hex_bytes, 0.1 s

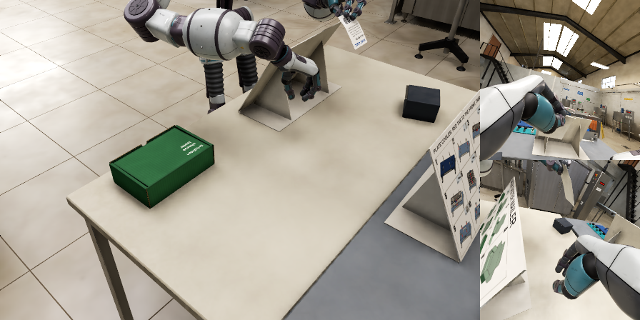R 181 654 1132, 0 99 17, 99 -3 16, 18, tips 21 38 153, 30 77 155, 6 77 155. L 333 460 1286, -4 35 -94, -71 65 27, 0, tips 21 -51 152, 30 -64 154, 6 -73 153. Base. Camera 1618, 0 63 77, 100 0 0

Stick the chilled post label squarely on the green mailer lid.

800800800800800800D7C800800800800800800800800800800800800800800800FFF8008008008008008008008008007EB78F805
